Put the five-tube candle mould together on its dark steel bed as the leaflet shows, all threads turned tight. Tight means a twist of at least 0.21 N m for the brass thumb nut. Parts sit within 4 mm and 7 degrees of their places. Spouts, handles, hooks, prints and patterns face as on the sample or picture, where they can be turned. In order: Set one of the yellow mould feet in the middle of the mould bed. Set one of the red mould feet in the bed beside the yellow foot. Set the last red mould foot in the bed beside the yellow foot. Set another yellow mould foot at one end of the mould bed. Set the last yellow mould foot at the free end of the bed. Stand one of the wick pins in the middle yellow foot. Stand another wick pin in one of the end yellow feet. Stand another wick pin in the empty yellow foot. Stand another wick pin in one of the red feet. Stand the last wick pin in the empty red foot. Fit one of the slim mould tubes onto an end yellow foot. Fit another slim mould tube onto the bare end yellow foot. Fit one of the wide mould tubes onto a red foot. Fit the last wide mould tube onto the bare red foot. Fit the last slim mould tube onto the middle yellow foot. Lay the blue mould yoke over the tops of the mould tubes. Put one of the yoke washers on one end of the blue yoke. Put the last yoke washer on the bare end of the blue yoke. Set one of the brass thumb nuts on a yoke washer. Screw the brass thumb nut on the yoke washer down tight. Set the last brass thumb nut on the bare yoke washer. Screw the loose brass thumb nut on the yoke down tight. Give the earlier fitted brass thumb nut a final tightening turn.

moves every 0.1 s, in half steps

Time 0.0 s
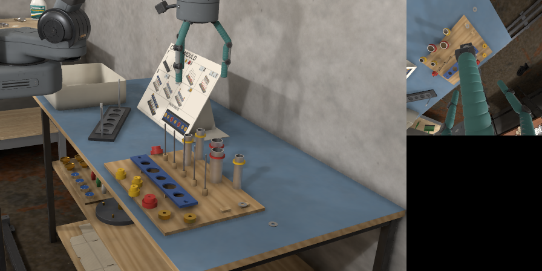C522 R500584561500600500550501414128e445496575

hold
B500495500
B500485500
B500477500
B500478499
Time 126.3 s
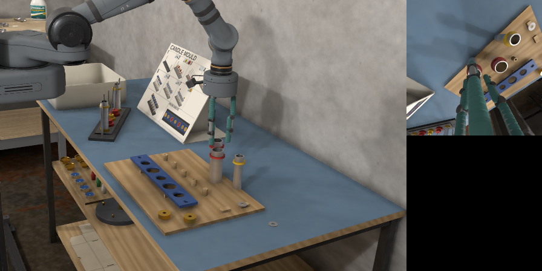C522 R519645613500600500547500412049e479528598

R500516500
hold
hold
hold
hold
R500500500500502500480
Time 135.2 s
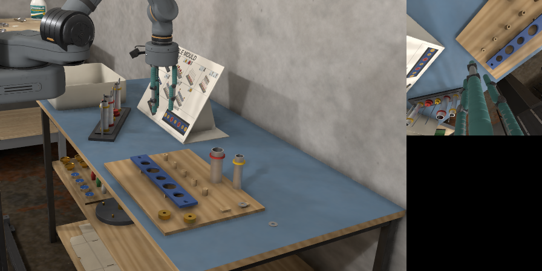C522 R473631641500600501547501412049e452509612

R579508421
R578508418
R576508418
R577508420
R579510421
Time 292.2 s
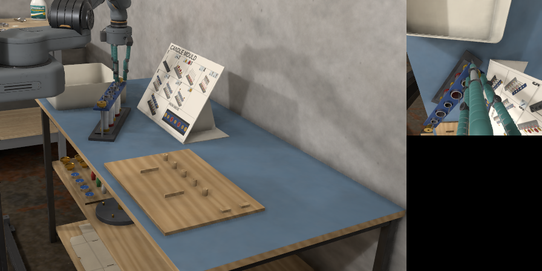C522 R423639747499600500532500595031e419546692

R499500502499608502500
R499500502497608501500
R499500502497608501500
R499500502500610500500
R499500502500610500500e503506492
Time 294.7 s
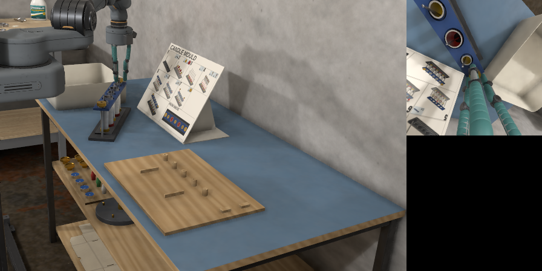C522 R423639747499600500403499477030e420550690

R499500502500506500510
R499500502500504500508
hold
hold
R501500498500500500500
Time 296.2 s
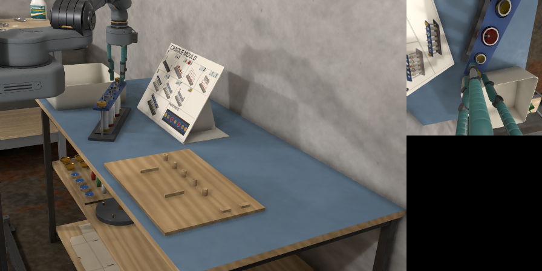C522 R423639748498600500453499412039e419548691

hold
hold
R500486500
R501472498
R501454485
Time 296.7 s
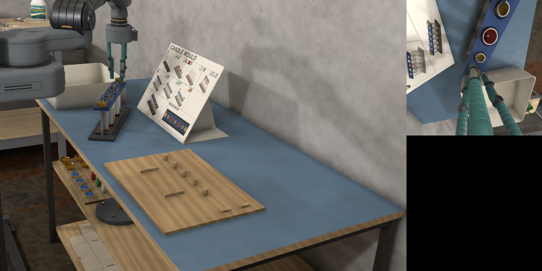C522 R423637748498600500454499411039e419546691

R500446464500494500500
R498450436500482500500
R497464415500472500500
R496478412500466500500
R495488420497464501500
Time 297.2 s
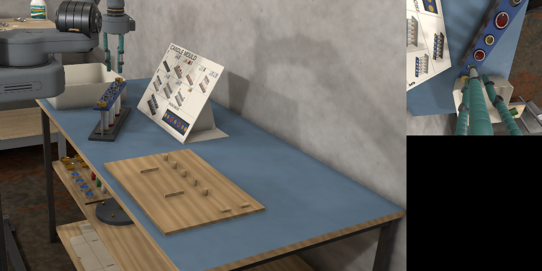C522 R423625731499600501472501404039e422530675

R496496429497462501500e508474446
R497500434497462501500
R497500434497464501500
R496500435498464499500
R497502440500464500500
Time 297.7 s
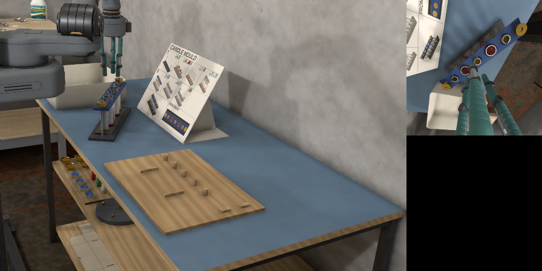C522 R422625714499600500503500400039e423522660

R497502440499464502500
R498502438497464501500
R496504435498464499500
R496504435500462500500
R498506432499462502500
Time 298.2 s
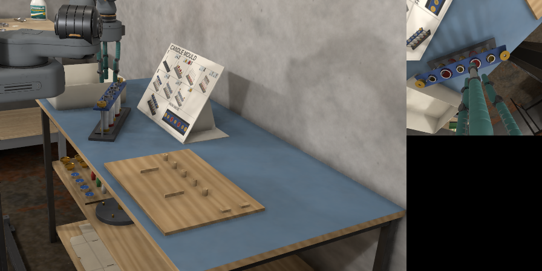C522 R421626695499600501540501409039e422516647

R497508427497464501500
R497510423498466499500
R496516418500468500500
R495522420499474502500
R498524442497484501500
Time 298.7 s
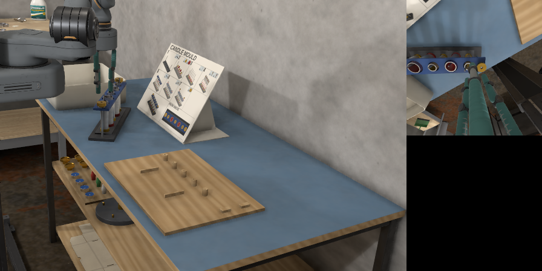C522 R421629676499600501565501424039e422511635

R499520470
R499514489
R499504497500502500500
hold
hold
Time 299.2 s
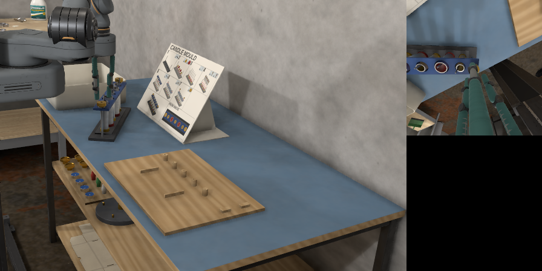C522 R420632670499600500568501427039e421511634

R502514501
R504526501
R502530501
R502526501
R501516498
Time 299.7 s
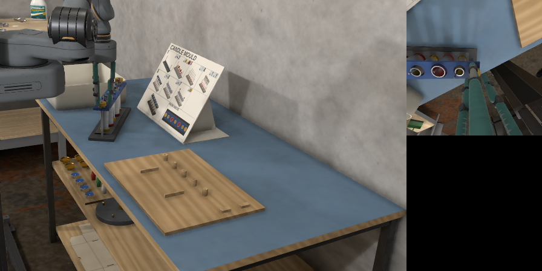C522 R421637670499600500568501426039e422515637

hold
hold
hold
R500500500500500500486
R499500502500502500500
hold
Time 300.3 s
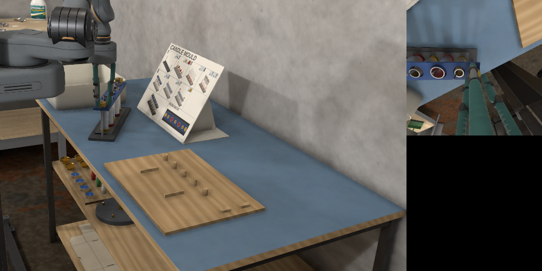C522 R421639670499600500568501426037e422515637

R500500500500500500500
R500500500500498500500
R500500500500502500500
R500500500500518500500
R500500500500540500490
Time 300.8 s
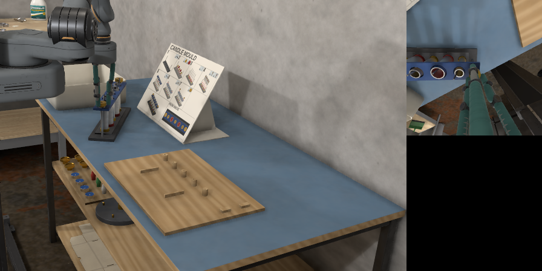C522 R421639670499600500565501424031e422515637

R500500500500566500500e498506493
R500500500497582501500
R500500500497590501500
R500500500500592500500
R500500500500594500500
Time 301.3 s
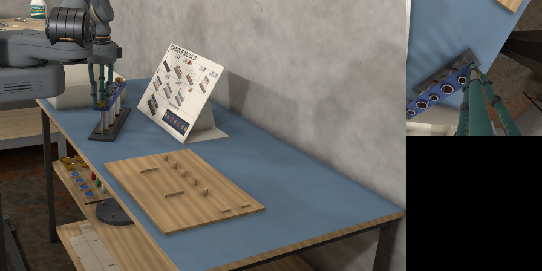C522 R421639670499600500512500401031e421516636

R500500500499594502500
R500500500499572502500e499510489
R500500500498552499500
R500500500500534500500
hold
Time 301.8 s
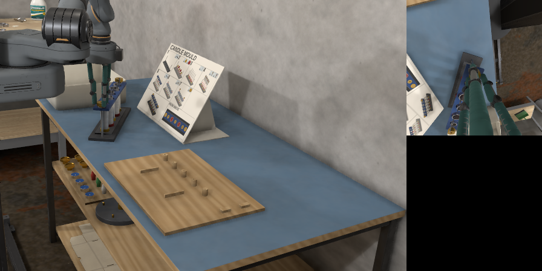C522 R421639670499600500449499414031e421517634

hold
R500500500500522500500
R500500500498548499500
R500500500498574499500
R500500500500588500500
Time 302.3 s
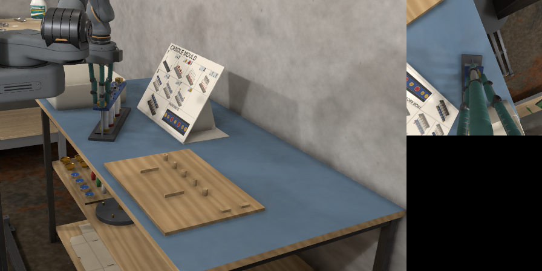C522 R421639670499600499423499436031e421518634

R500500500500582500500
R500500500500566500500
R500500500498534499500
R500500500500512500500
hold
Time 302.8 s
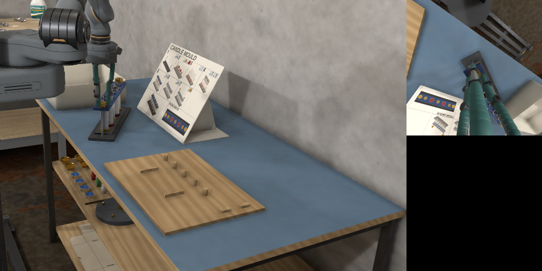C522 R421639670499600500403499476030e420519633

hold
R500500500500504500511
hold
hold
hold
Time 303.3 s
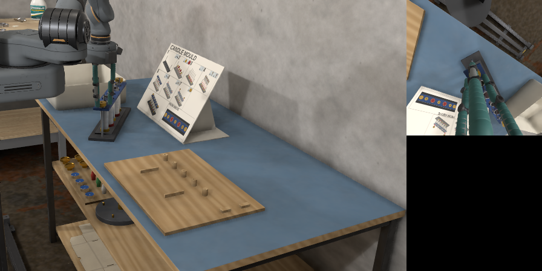C522 R421639670499600500402499478041e420519633

hold
hold
R500496500
R500486500
R502476501500498500500
R501474504500494500500
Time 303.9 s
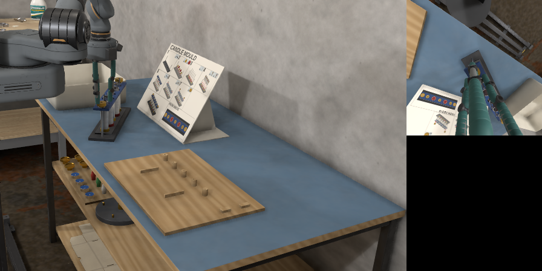C522 R421635670499600500403499477041e420517631

R499476510500488500500
R497482516500476500500
R499486516500468500500
R499490515500464500500
R498492512500464500500
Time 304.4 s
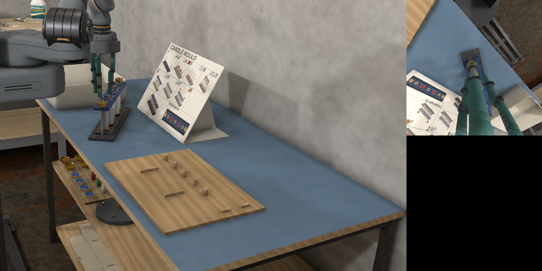C522 R420631674499600500412499453041e421514632

R498494512500464500500
R498496512500462500500
R498496512500462500500
R499494510500462500500
R499494510502464501500
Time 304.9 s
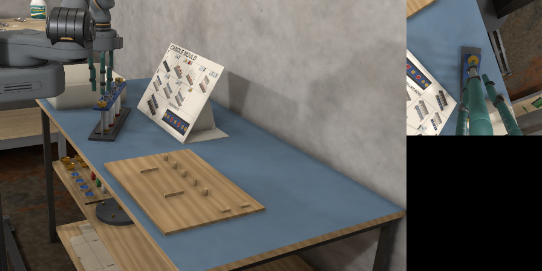C522 R420629677499600500434499425041e421514635

R499496510502464501500
R499498510500462500500
R499496510500462500500
R499496510500464500500
R499496510500464500500
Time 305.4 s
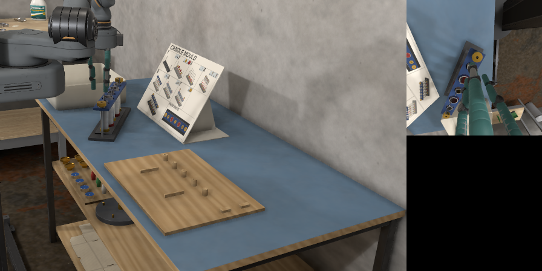C522 R420628680498600500464499407041e421513637

R499498510500462500500
R499498510502462501500e500502500
R499498510502464501500e500502500
R499498510500464500500e500502506
R498498512501462498500
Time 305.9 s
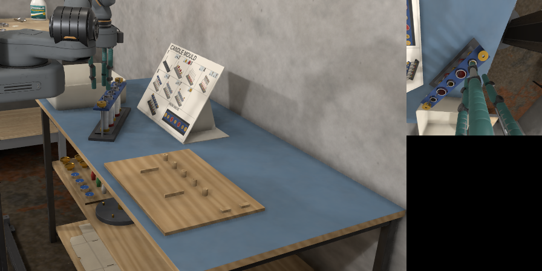C522 R419628682498600500499500400041e421514638

R499500515501462498500
R498500512500464500500
R498502512500464500500
R499504515500468500500
R497510514500472500500
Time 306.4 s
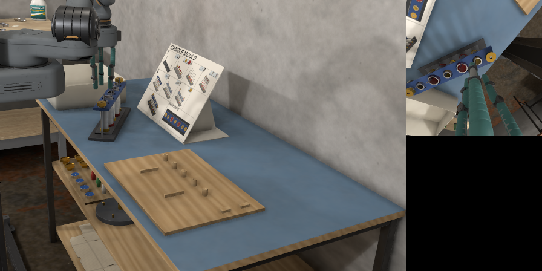C522 R419628686499600499531500405041e421514642

R499516510502482501500
R499520508502492501500
R499512504
hold
hold
hold
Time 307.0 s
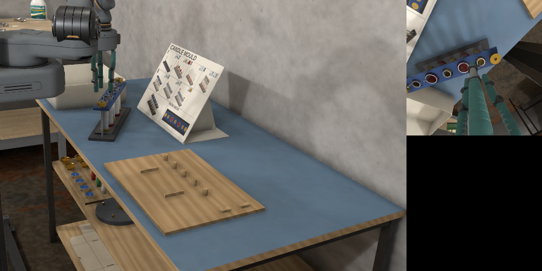C522 R418632687499600500537501407041e421517644

R500500500500500500460
R500500500500502500500
hold
R500502500
R502510501499504497500
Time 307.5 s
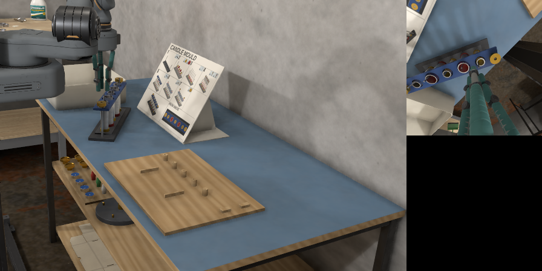C522 R418632687499600500536500407016e421517644

R504520501499508497500
R504526501501506498500
R503524499
R503514492
R504504489
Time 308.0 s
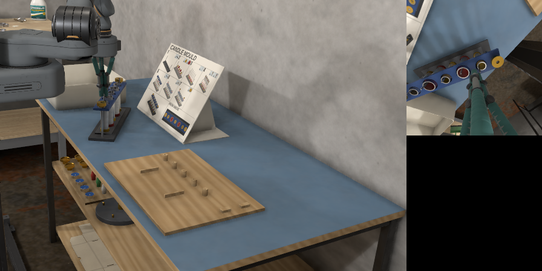C522 R419637687500600500533500405002e421520646

R504500487
R503500486
R502500488
R501500492
R502500494
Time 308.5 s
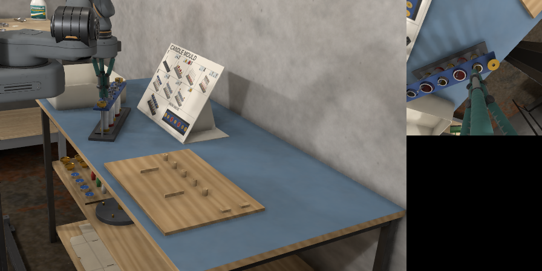C522 R420637684500600500533500405002e421519644

R502500494
R502500494
hold
R501500496
hold
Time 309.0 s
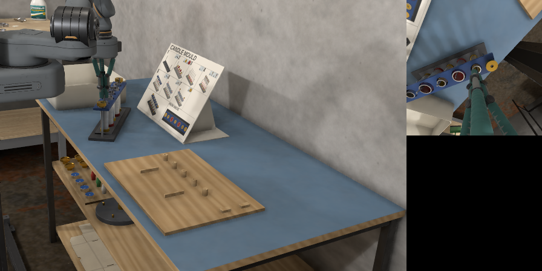C522 R420637683500600500533500405002e421518643

hold
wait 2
R497500501
R498500506
R498498506
R498492506
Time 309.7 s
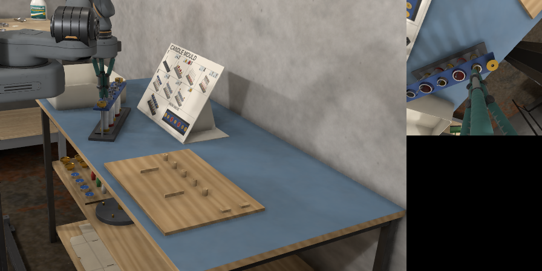C522 R420637683500600500533500405002e421518644

R497484508
R500472506
R506462508
R517472518500498500500
R530488531500496500500
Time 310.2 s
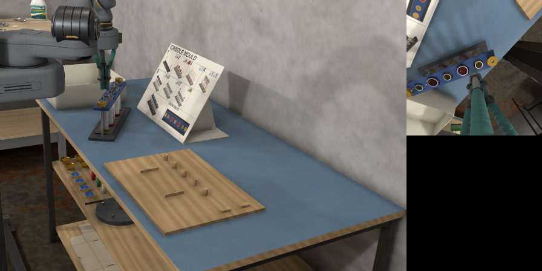C522 R421630685500600500533500406002e422515643

R538500538498494499500
R538504538500494500500
R525518525500496500500
R513532513
R504534506
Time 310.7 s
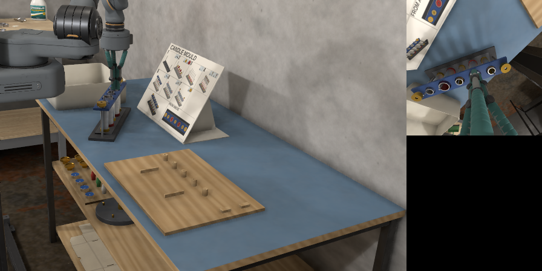C522 R429633694500600499537499407002e427520650

R501526503
R500514500
hold
hold
hold
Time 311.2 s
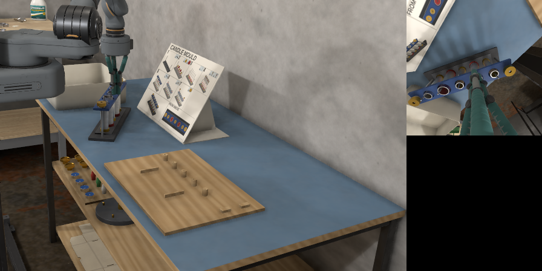C522 R429637694500600500537500407002e427522651

R494500498500506500500
R488500498502510501500
R485500501
R485500501500502500500e491504497
R487500502
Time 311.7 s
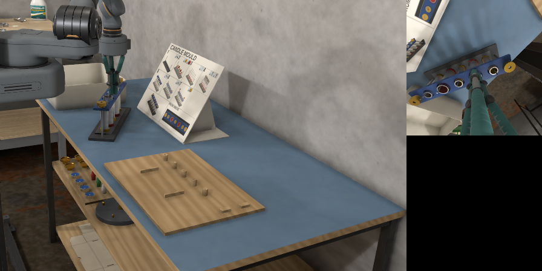C522 R426637694500600500533500405002e425522650

R489500501
R491500501
R494500500
R496500501
R496500501
